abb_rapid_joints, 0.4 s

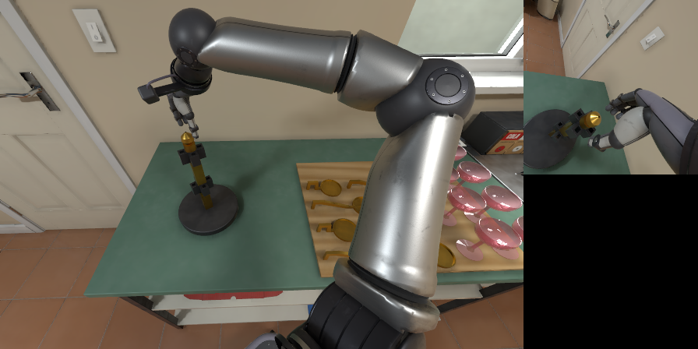R joints 153 43 48 96 -70 -64 40, 527 -152 323, 0 2 -100, 100 5 0, 50, tips 13 4 105, 17 65 106, 4 67 105, -10 67 102. Torso joints 681. Base. Head -37 46. Camera 116 -48 575, 56 -42 -72, -60 -80 0
MoveAbsJ [152.6,43.0,47.9,96.1,-70.4,-63.5,39.8], vmax, fine, tool0;
g_MoveTo 49.7;
Set_thumb [12.7,3.8,104.9];
Set_index [17.3,64.7,105.5];
Set_middle [3.6,67.4,105.4];
Set_ring [-10.1,67.5,102.1];
Set_torso [681.1];
Set_base [0.0,0.0,0.0];
Set_head [-36.7,46.0];

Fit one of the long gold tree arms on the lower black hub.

MoveAbsJ [155.1,68.5,50.4,108.1,-74.1,-68.1,35.4], vmax, fine, tool0;
g_MoveTo 25.9;
Set_thumb [12.7,19.9,104.5];
Set_index [17.3,57.0,105.5];
Set_middle [3.6,57.1,105.4];
Set_ring [-10.1,58.1,102.2];
Set_base [-0.2,0.0,0.0];
